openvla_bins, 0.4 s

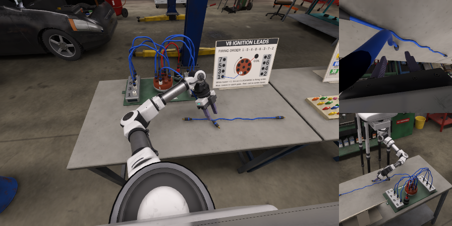R 232 10 677, 45 82 36, 69 -57 44, 50. Base. Head -6 52. Camera 609, 0 -62 -79

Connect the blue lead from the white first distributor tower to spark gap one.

145 141 127 154 115 151 68 128 128 128 128 128
